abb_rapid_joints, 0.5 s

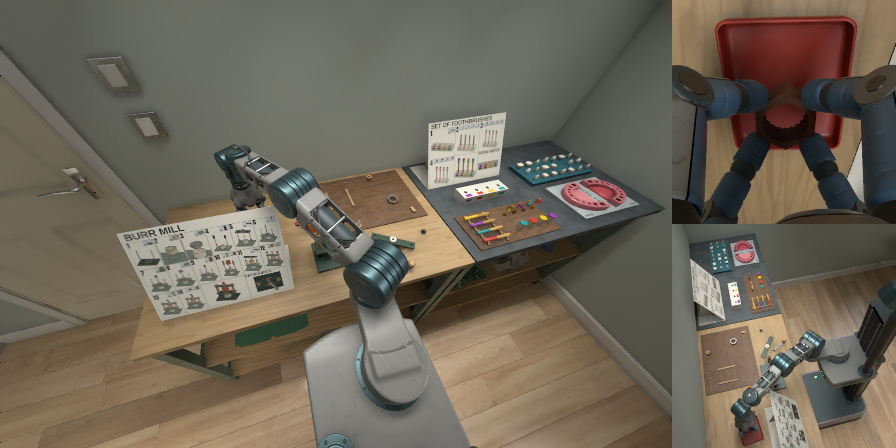R joints 3 -37 62 42 1 77 -107, 666 296 908, 0 0 -100, -77 64 0, 40, tips 0 -29 156, 30 0 157, 0 31 157, -29 0 157. Torso joints 594. Base. Head -15 50. Camera 14 143 1562, 62 -17 -76, -26 -97 0
MoveAbsJ [2.5,-37.3,61.5,41.6,1.2,76.9,-106.8], vmax, fine, tool0;
g_MoveTo 40.3;
Set_thumb [0.0,-28.7,156.5];
Set_index [29.7,0.0,156.9];
Set_middle [0.0,30.6,157.2];
Set_ring [-29.5,0.0,156.9];
Set_torso [593.8];
Set_base [0.0,0.0,0.0];
Set_head [-15.1,49.9];

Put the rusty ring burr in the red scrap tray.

MoveAbsJ [3.9,-38.6,65.8,44.2,0.7,70.1,-106.5], vmax, fine, tool0;
g_MoveTo 25.4;
Set_thumb [0.0,-17.3,152.0];
Set_index [6.8,2.0,146.0];
Set_middle [-3.0,7.6,147.2];
Set_ring [-9.4,2.0,147.9];
Set_base [0.1,0.0,0.0];
